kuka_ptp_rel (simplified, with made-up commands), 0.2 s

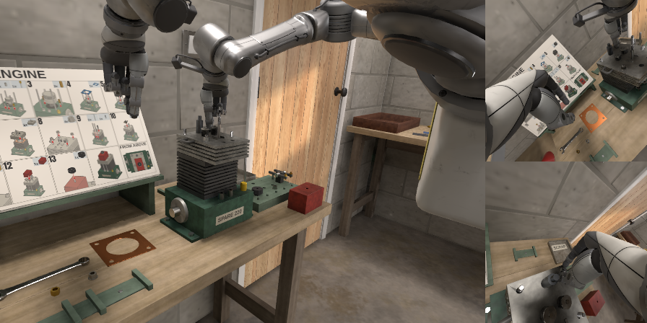R joints 97 35 -96 99 71 -93 134, 697 -70 255, 0 1 -100, 66 -75 0, 5, tips 16 36 134, 16 68 136, 7 47 80, -11 43 71. L joints 105 79 -106 133 60 -50 74, 595 215 331, 0 -1 -100, -96 26 0, 11, tips 15 -31 134, 17 -70 135, 7 -47 80, -11 -43 71. Torso joints 691. Base. Camera 42 512 422, 64 -71 -29, -73 -68 6

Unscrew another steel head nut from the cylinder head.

R: PTP_REL {A1 -0.01, A2 -0.32, A3 0.14, A4 -0.49, A5 0.36, A6 -0.38, A7 0.31}
R: GRIP(2.1)
R: SET_index({index_x 1.3, index_y -3.6, index_z -1.1})
L: PTP_REL {A1 -0.05, A2 0.05, A3 -0.02, A4 -0.07, A5 0.02, A6 0.10, A7 -0.10}
L: GRIP(10.2)
